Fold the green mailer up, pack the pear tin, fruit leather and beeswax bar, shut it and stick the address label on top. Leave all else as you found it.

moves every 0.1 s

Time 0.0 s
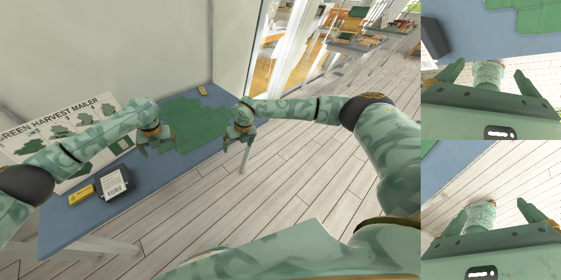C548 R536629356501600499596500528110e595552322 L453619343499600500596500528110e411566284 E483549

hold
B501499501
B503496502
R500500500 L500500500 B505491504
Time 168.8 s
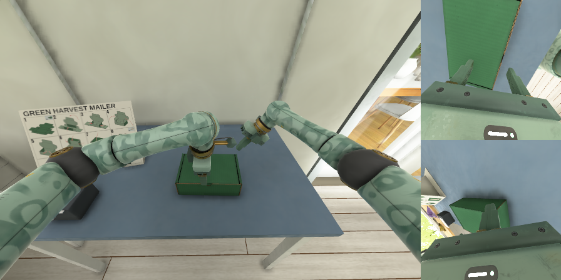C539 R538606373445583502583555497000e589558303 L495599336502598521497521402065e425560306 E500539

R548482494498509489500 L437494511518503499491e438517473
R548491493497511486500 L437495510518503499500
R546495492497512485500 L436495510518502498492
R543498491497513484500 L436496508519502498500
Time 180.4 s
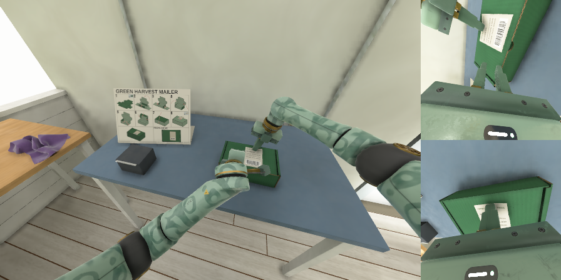C539 R556610374475597508593526472000e594554302 L529601350524557579483582446020e459602277 E500539

hold
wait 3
L500500501
L500500502
hold
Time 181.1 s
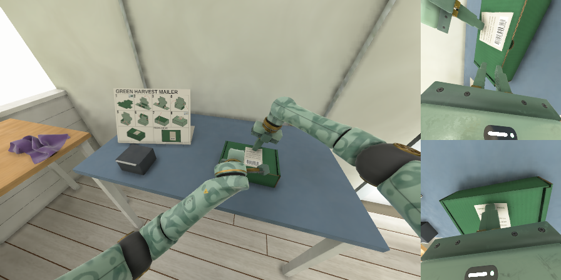C539 R556610374475597508593526472000e594554302 L529601351524557579483582445020e459602278 E500539

hold
hold
R500498497 L482496503496500501500
R499493495 L464492506492500502505
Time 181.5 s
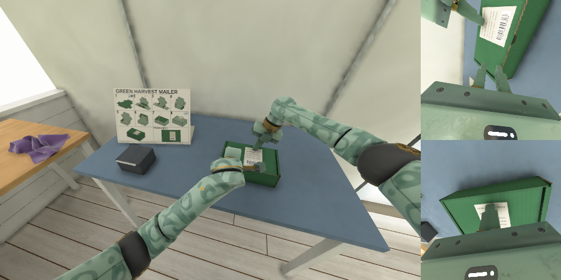C539 R556609373475597507593526472000e594553302 L524600351523560576483580442021e458602277 E500539

R498493490 L455490507490500503500
R496497486 L455490506490500503505
R498505488 L456489506490500503500
R498508494 L456489507490499503505
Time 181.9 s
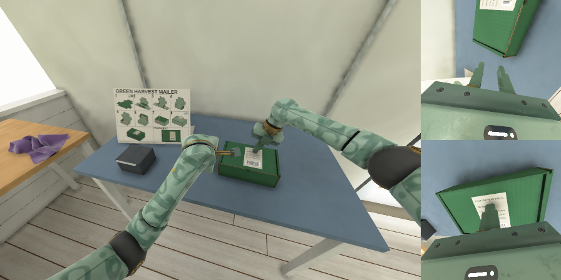C539 R554609369476597508593526472000e598554300 L508596354521570568480571433030e454602279 E500539

R499506498 L455490507490499504500e495494509
R499501498 L458490506491500504505
R499497497 L473494504494500502500
R498493494 L489498501
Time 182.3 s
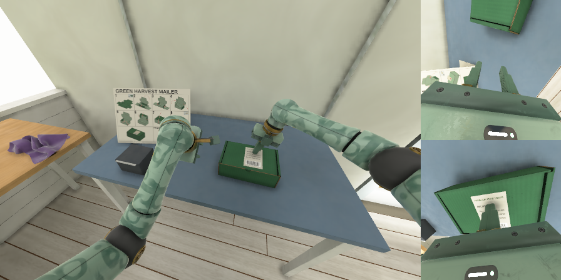C539 R554609368476597508593526472000e599554299 L493592356518579559477562425040e452600282 E500539

R497493490
R496498487
R497505489
R498509494
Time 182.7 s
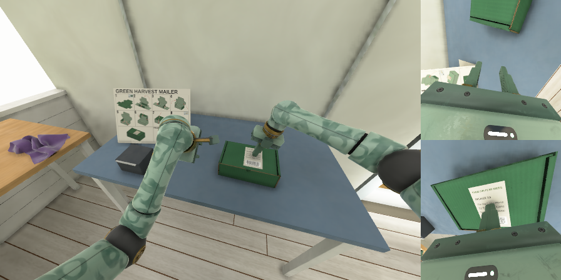C539 R553609364475597508593526472000e602554298 L492592356518579559478562425040e452600282 E500539

R500507497
R500502498
R500497497
R499492494
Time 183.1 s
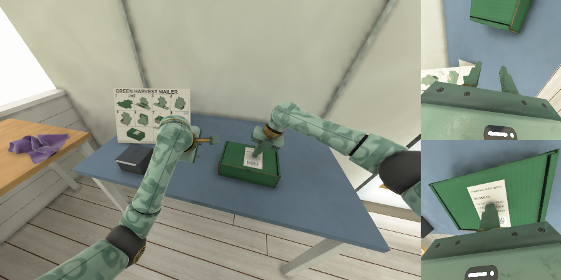C539 R553609363475597508593526472000e603554297 L492592356518579559477562424040e452600282 E500539

R497493489
R496498485
R496506487
R498510493
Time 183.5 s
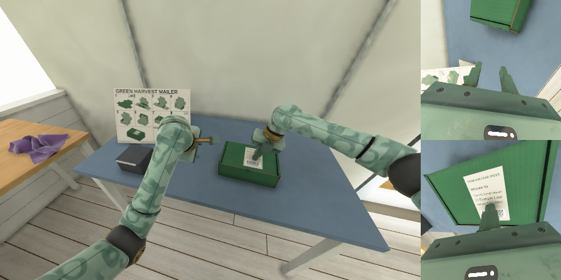C539 R551610358475597508593526472000e606554295 L492592356518579559477562425040e452600282 E500539

R499507497
hold
R499497497
R499492495
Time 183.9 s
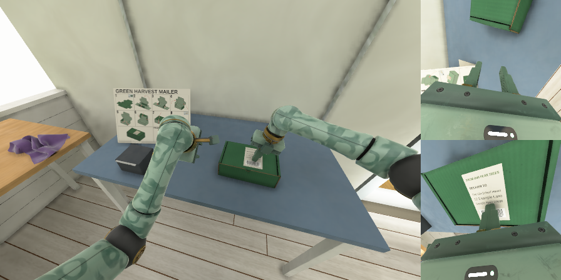C539 R551609357475597508593526472000e606554295 L492592356518579559477562424040e452600282 E500539

R497492490
R496498486
R497506488
R498510493
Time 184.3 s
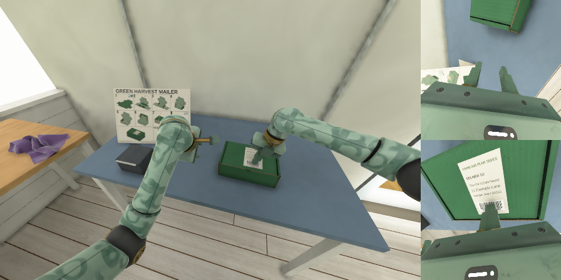C539 R550610353475597508593526472000e609554293 L492592356518579559478562425040e452600282 E500539

R499507497
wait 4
L500499499
hold
L500499499
hold
hold
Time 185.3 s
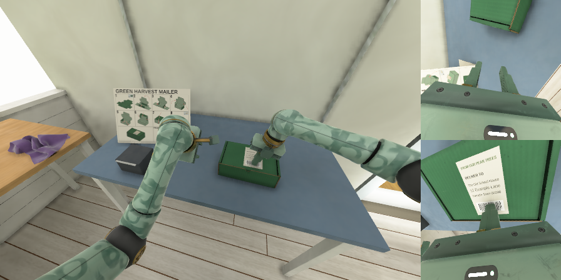C539 R550610353475597508593526472000e609555293 L492592356518579559477562424040e452600282 E500539

R501485497
R506468494
R521465485
R536476474500500500510
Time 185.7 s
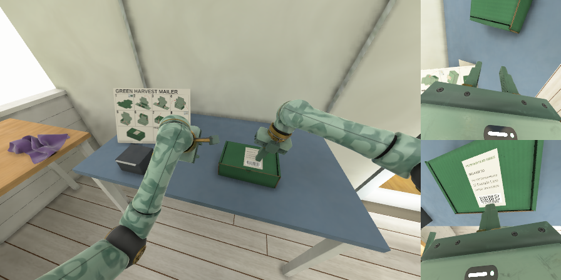C539 R553601350475597508593526472000e613550290 L492592356518579559478562424040e453600282 E500539

R545485467
R546488466499500500514
R546489466
R546489466499500500520
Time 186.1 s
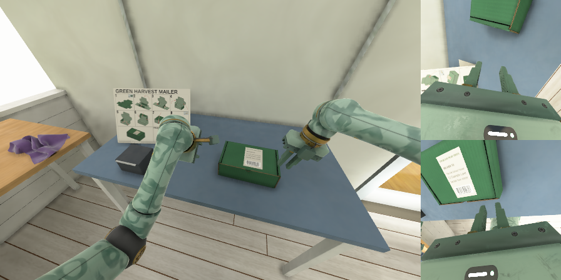C539 R572595336475597508592526472020e628546274 L492592356518579559478562424040e452600282 E500539

R547490465
R544491467
R528494479
R511497492
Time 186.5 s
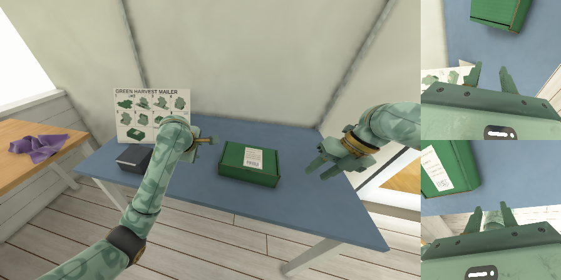C539 R588592324475596508592526472040e637544257 L492592356518579559477562425040e452600282 E500539

hold
hold
hold
hold
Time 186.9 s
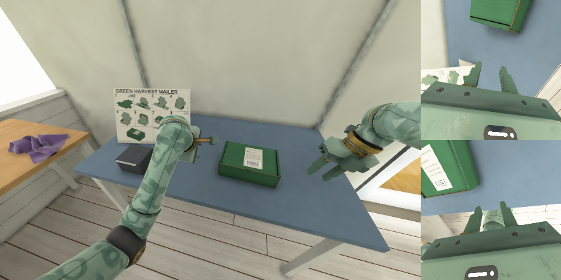C539 R589592324475597508592526472040e637543257 L492592356518579559477562424040e452600282 E500539

hold
hold
hold
hold
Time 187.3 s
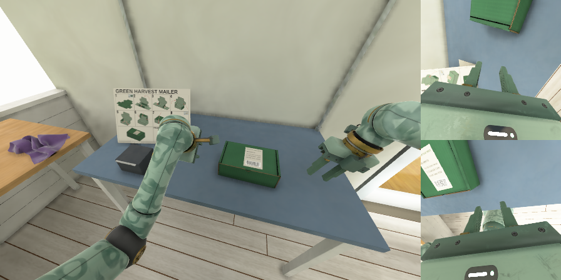C539 R589592324475597507592526472040e637543257 L492592356518579559477562424040e452600282 E500539

hold
hold
hold
hold
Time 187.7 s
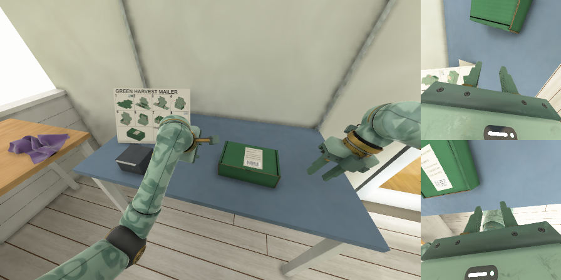C539 R589592324475597507592526472040e637543257 L492592356518579559477562424040e452600282 E500539

done
